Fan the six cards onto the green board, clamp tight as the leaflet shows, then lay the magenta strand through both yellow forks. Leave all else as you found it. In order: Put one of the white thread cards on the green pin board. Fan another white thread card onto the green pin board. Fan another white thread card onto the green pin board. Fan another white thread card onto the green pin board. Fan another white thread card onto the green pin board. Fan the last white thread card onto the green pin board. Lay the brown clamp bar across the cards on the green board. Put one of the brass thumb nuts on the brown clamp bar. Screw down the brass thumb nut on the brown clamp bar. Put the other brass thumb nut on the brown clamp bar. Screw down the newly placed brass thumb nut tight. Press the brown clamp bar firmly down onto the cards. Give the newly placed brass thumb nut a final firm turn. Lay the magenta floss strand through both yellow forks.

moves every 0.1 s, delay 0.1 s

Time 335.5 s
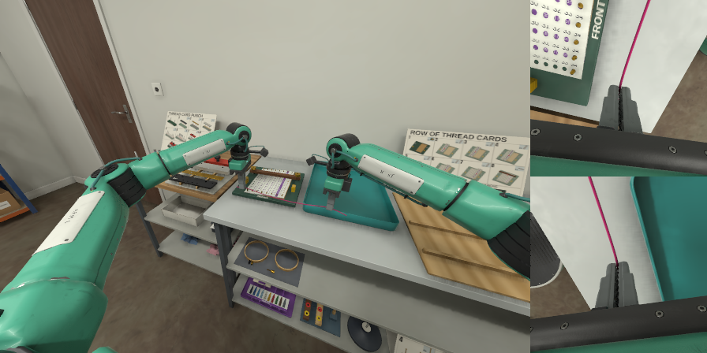C529 R561596373500600499550501587002e613554297 L482596404500600499476499403003e410559346 E521529

L501498499501500500500
hold
hold
hold
R501499498 L502499497
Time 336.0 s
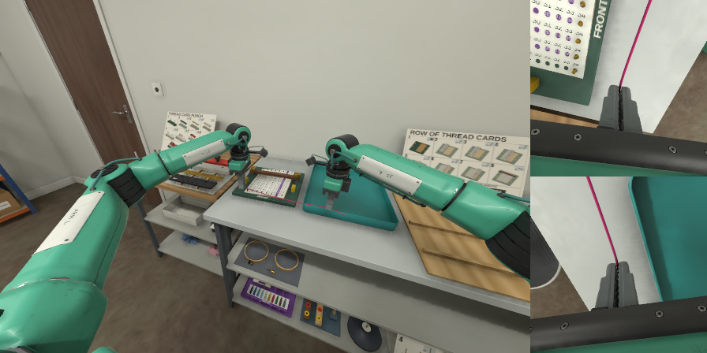C528 R561596373500600500550500587002e613554297 L482596404500600500476500403003e410559346 E521529

R501498497
hold
hold
hold
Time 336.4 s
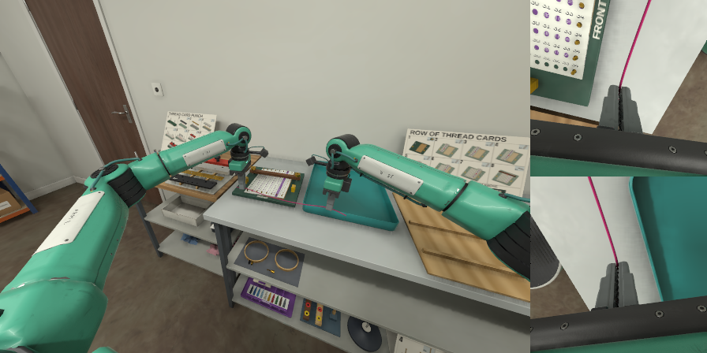C528 R561596373500600500550500587002e614554297 L482596404500600500476500403003e410559347 E521529

B503501500
B511506502
R501500500 B522511505
B533517507
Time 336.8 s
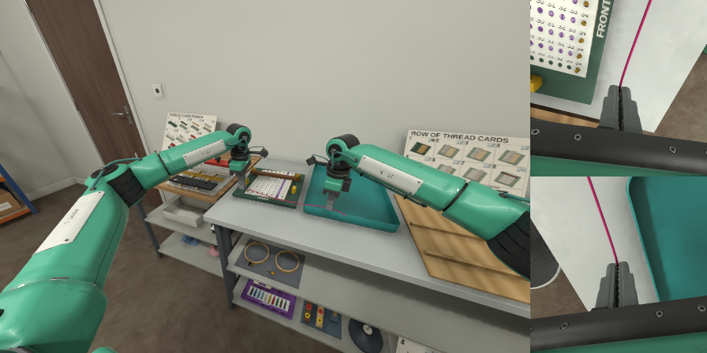C528 R561596373500600500550500587002e613554298 L482596405500600500476500403003e410559348 E521529

B542521508
B547524509
B548524510
B547523509
